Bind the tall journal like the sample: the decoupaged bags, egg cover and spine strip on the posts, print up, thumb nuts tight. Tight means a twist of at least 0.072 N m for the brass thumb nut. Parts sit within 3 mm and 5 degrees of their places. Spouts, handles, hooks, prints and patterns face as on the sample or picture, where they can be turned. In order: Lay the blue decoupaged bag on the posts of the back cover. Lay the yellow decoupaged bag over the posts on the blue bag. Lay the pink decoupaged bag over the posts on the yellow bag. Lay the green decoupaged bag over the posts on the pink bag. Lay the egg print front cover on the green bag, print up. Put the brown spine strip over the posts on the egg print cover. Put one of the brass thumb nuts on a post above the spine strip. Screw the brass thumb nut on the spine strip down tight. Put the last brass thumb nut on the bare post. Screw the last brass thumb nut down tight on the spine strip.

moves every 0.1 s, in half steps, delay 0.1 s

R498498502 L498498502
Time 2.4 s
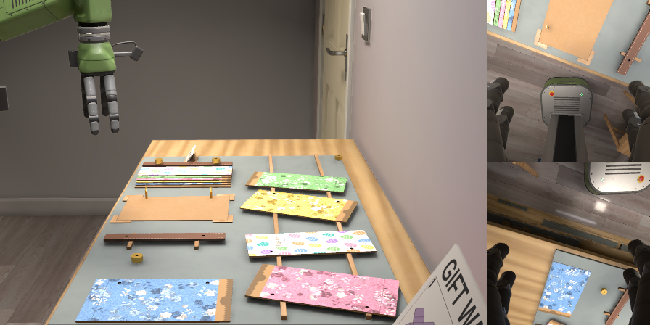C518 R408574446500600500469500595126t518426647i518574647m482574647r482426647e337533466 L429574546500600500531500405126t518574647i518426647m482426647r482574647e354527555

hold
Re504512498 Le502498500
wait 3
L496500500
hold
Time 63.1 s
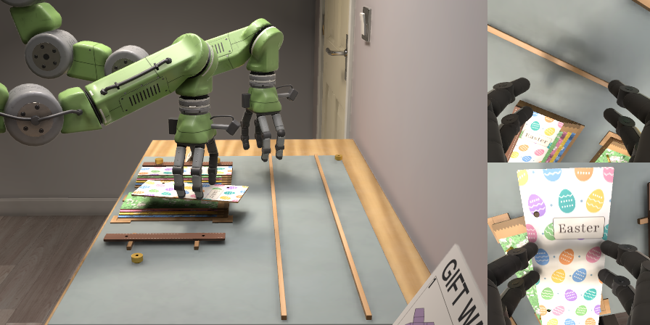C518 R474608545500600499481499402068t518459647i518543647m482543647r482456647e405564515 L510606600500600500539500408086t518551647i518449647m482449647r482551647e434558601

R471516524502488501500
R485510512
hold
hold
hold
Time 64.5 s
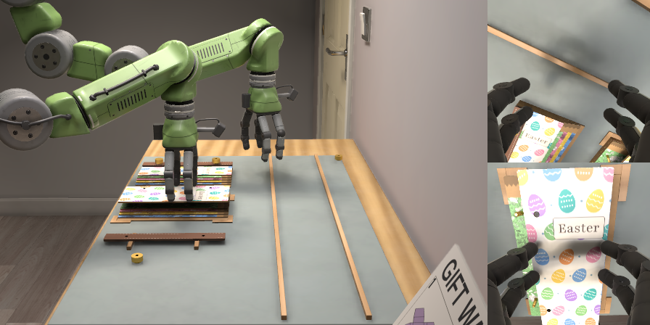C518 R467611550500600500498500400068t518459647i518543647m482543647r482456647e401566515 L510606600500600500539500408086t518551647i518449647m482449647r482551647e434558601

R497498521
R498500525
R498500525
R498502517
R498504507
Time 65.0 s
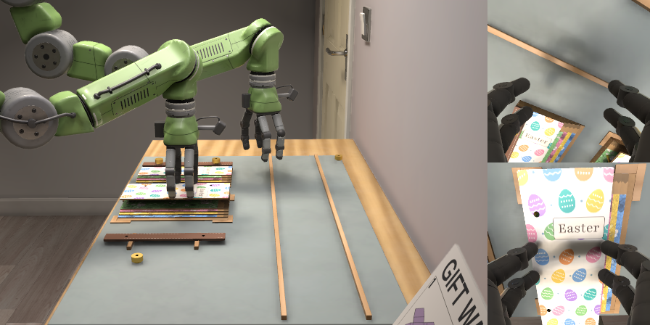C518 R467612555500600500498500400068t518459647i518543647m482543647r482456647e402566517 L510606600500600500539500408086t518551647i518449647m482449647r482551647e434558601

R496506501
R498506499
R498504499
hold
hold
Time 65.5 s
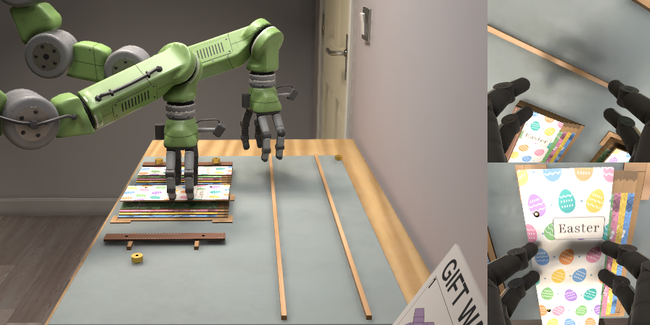C518 R467613556500600500498500400068t518459647i518543647m482543647r482456647e402567518 L510606600500600500539500408086t518551647i518449647m482449647r482551647e434558601

R498502501
R498504501
R498506499498500499500
R498508499
R498508499500500500500
R500508500
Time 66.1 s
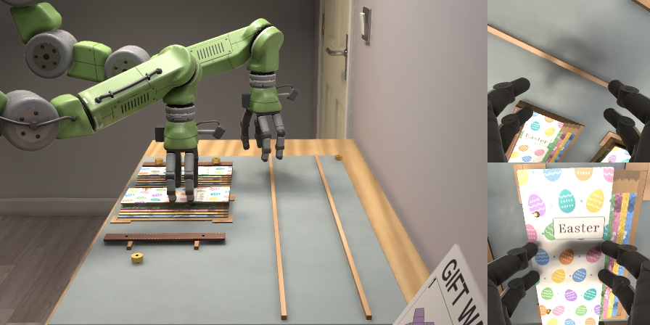C518 R467615556500600499497499400068t518459647i518543647m482543647r482456647e402568518 L510606600500600500539500408086t518551647i518449647m482449647r482551647e434558601

R499506498
R498502499
hold
hold
R498500499t500509499i500486499m500486499r500514499
Rt500503500i500493500m500493500r500507500
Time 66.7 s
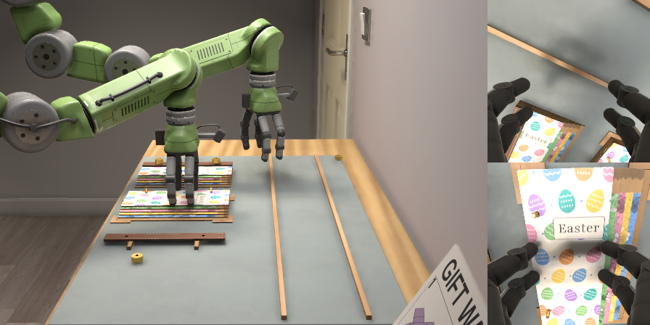C518 R467616556500600500497500400068t518459647i518543647m482543647r482456647e402568518 L510606600500600500539500408086t518551647i518449647m482449647r482551647e434558601

Rt500497500i500501500m500501500r500500501
Rt500495500i500504500m500503500r500497500
R498494501t500494500m500504500
R498492501t500497500
hold
R498496499
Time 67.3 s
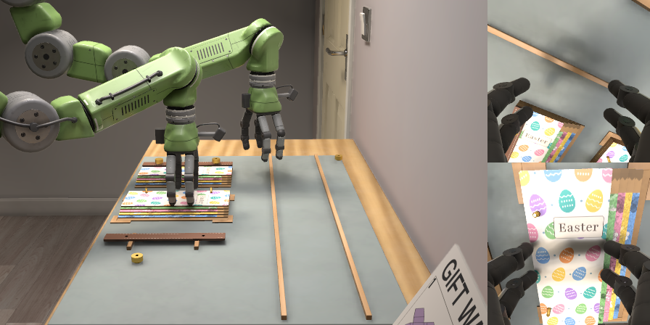C518 R467615557500600500497500400077t518454647i518546647m482546647r482454647e402568518 L510606600500600500539500408086t518551647i518449647m482449647r482551647e434558601

hold
hold
R498486499t500503500i500497500m500498500r500503500 L497498513500496500500t500497500i500503500m500503500r500497500
R499470496t500509500i500492500m500492500r500509500 L497498528500494500500t500491500i500508500m500508500r500491500
R499460482t500512500i500488500m500488500r500512500 L497498544500490500500t500488500i500512500m500512500r500488500
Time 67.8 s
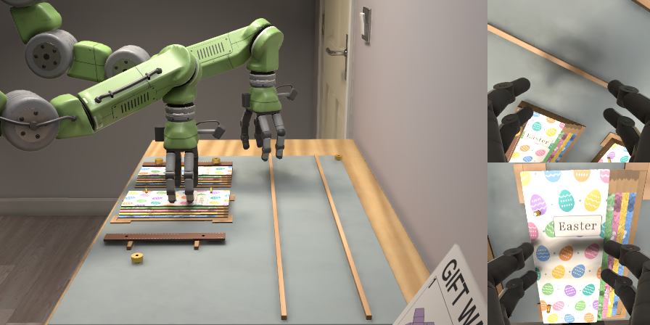C518 R467613556500600500497500400074t518455647i518545647m482546647r482455647e402567518 L510606602500600500541500409083t518549647i518450647m482451647r482550647e434558601

R500458461t500512500i500488500m500488500r500512500 L496498553500488500500i500512500m500512500r500488500
R501474434t500512500i500488500m500488500r500512500 L496496547500490500500t500494500i500512500m500512500r500488500
R503492412t500512500i500488500m500488500r500512500 L497496534500492500500t500494500i500512500m500512500r500488500
R503502402500498500500t500512500i500488500m500488500r500512500 L498498517t500490500i500512500m500512500r500488500
R502502400t500502500i500498500m500498500r500502500 L497498505t500488500i500510500m500506500r500494500
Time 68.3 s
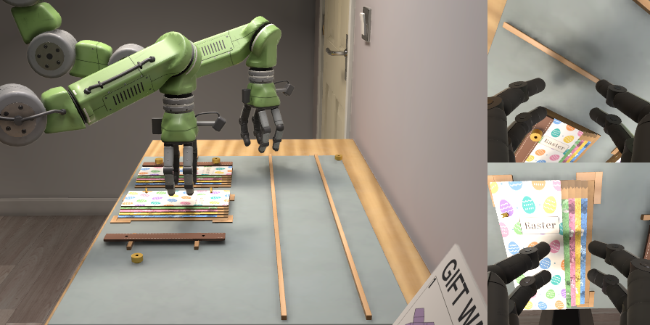C518 R468607541500600500498500400037t518474647i518528647m482528647r482473647e399564513 L510605613500600500549500413052t518536647i518468647m482468647r482532647e434557606

R502502400t500505498i500492498m500492498r500507498 Lt500490500i500505500m500505500r500495500
R503504404t500503500i500497500m500497500r500502500 L498498499i500504500m500504500r500496500
R504512414498498501500i500495500m500495500r500504500 Lt500498499i500504499m500505499r500495499
R503518427m500497501r500503501 Lt500494498i500510497m500510497r500490497
R502516444t500502499i500495499m500495499r500504499 Lt500499500i500501500m500501500r500499500
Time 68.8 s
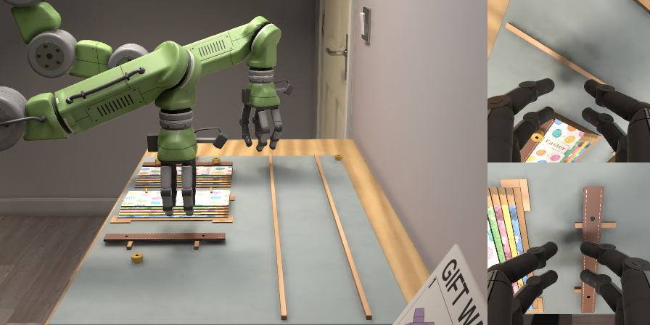C518 R469609516500600501499501400024t518481647i518520647m482521647r482479646e395564506 L510605613500600500549500413031t518524646i518477646m482477646r482523646e434557607

R500512461t500501500i500499500m500499500r500501500 Li500498501
R499506482r500501500
hold
R498498501
hold
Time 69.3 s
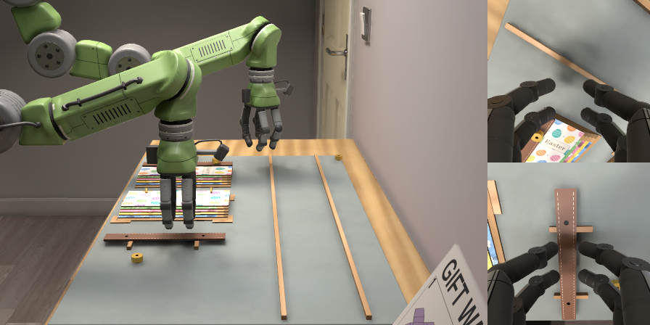C518 R470611509500600500499500400021t518482647i518519646m482519647r482481646e394565504 L510605613500600500549500413030t518523647i518477647m482477647r482523646e434557607

R496500501
R486508502
R478520504500502500500
R480526503
R490526501
R496518499
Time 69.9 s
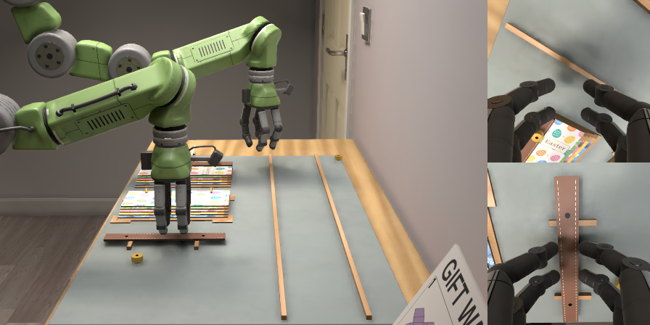C518 R467615510500600500498500400021t518482647i518519646m482519647r482481646e391567504 L510605613500600500549500413030t518523647i518477647m482477647r482523646e434557607

hold
hold
hold
Rt500503500i500498500m500497500r500502500
Rt500505500i500495500m500495500r500504500
Rt500505500m500495500r500504500
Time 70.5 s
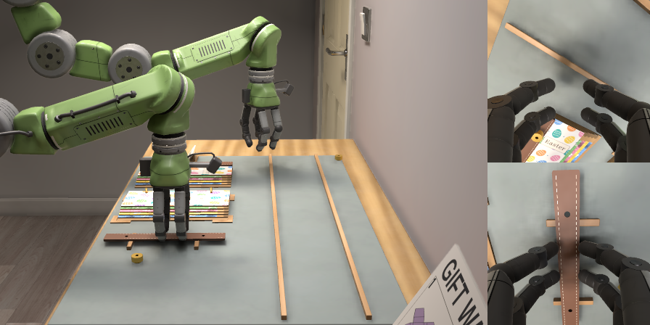C518 R466617510500600500498500400020t518482647i518518646m482518647r482482646e390568504 L510605613500600500549500413030t518523647i518477647m482477647r482523646e434557607

Rt500505500i500495500m500495500r500504500
Rt500505500i500495500m500495500r500504500
Rt500505500i500495500m500498500r500499500
Rt500502498i500496498m500496498r500504498
Rt500506497i500491496m500491496r500509497
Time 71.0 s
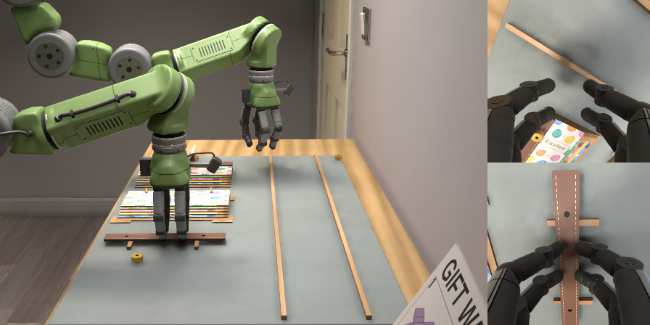C518 R466617510500600500499500400010t518488647i518514647m482514647r482485647e390568504 L510605613500600500549500413030t518523647i518477647m482477647r482523646e434557606

Rt500509496i500486494m500486494r500514495
Rt500510496i500486494
hold
Rr500514494
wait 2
R498488501
R499476504
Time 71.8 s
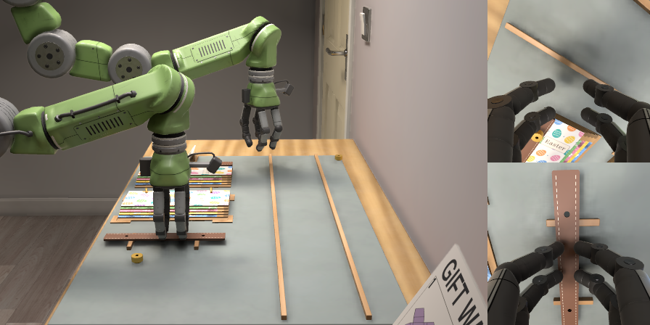C518 R466617510500600500498500400010t518488647i518514647m482514647r482485647e390568504 L510605613500600500549500413030t518523647i518477647m482477647r482523646e434557607

R499458513
R498448525
R498458556
R501478589
R501492605
